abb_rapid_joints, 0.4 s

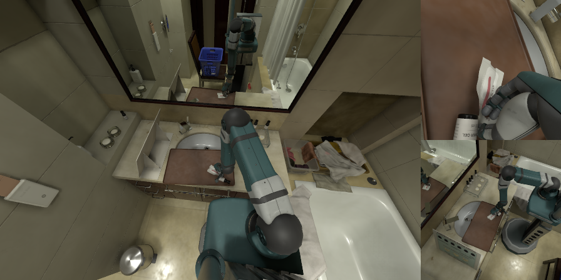R joints -25 68 120 -31 -18, 393 163 800, -12 -26 -96, 74 62 -26, 15, tips 15 30 124, 21 57 123, 4 63 125. Torso joints 814. Base. Head 8 55. Camera 10 182 1755, 57 8 -82, 14 -99 0
MoveAbsJ [-25.4,68.4,120.0,-31.3,-18.0], vmax, fine, tool0;
g_MoveTo 14.9;
Set_thumb [15.0,30.0,124.2];
Set_index [20.9,57.1,123.3];
Set_middle [4.3,62.7,124.6];
Set_torso [813.7];
Set_base [0.0,0.0,0.0];
Set_head [8.0,54.9];

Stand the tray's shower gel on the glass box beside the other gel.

MoveAbsJ [-25.2,69.8,119.1,-31.0,-18.5], vmax, fine, tool0;
g_MoveTo 25.7;
Set_thumb [15.6,30.1,124.4];
Set_index [21.7,76.3,127.7];
Set_middle [3.4,65.0,126.2];
Set_torso [812.8];
Set_base [-0.1,0.0,0.0];
Set_head [8.0,54.8];
